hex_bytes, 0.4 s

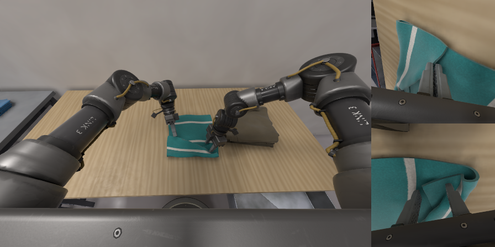R 128 599 316, -20 98 -9, 29 -3 -96, 44. L -61 592 387, 23 75 -62, -3 64 77, 3. Base. Head 0 52. Camera 1420, 0 79 62, 100 0 0

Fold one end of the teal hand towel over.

7F88197FD800800800B7C800800800800800800F1A800800800800800
